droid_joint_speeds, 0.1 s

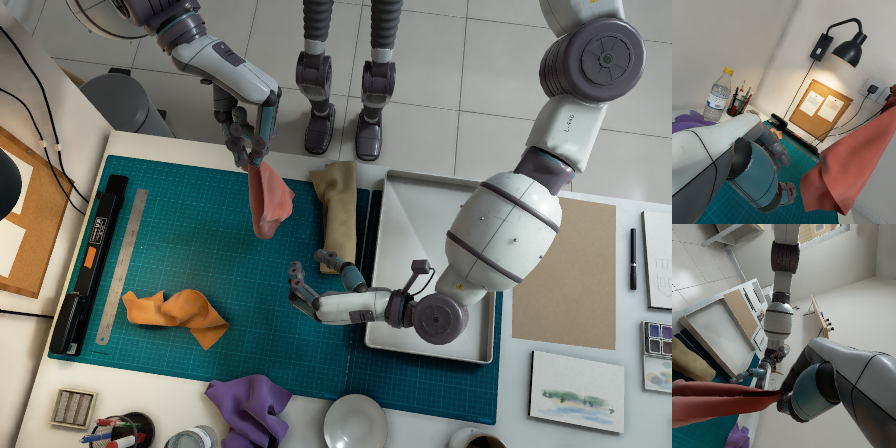R joints 46 35 -23 128 54 -73 -43, 637 -86 373, 65 4 -76, 10 98 14, 0, tips 19 50 153, 25 68 155, 9 56 78. L joints 80 27 -90 52 -22 64 142, 739 14 146, -63 -62 -47, -66 74 -8, 28, tips 21 -34 153, 30 -82 155, 6 -82 154. Torso joints 529. Base. Camera 924 78 1038, -29 -3 -96, -14 99 1

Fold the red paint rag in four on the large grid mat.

[-0.17, 0.07, -0.03, 0.13, -0.29, 0.29, -0.24, 1.00, 0.000, 0.000, 0.000, 0.000, 0.000, 0.000, 0.000, 0.000, 0.000, 0.00, 0.00, 0.00, 0.01, 0.00, -0.01, 0.00, 0.77, 0.000, 0.000, 0.000, 0.000, 0.000, 0.000, 0.000, 0.000, 0.000, 0.000, 0.000, 0.000, 0.00]
